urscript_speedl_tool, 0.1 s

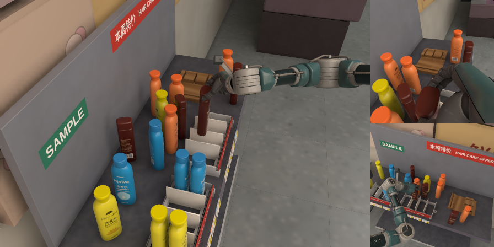R 82 688 959, -62 77 18, 27 -1 96, 49, tips 15 16 124, 23 79 125, 6 79 125, -10 43 56, -22 42 51. Base. Camera 975, 1 65 76, 100 -1 0

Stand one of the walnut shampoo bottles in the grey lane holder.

speedl(in_tool([-0.024, -0.017, 0.028, 0.00, 0.00, 0.00]), a=5)
rq_move(165)
set_thumb([0.000, 0.000, 0.000])
set_index([0.000, 0.000, 0.000])
set_middle([0.000, 0.000, 0.000])
set_ring([0.000, 0.000, 0.000])
set_little([0.000, 0.000, 0.000])
set_base([0.000, 0.000, 0.00])
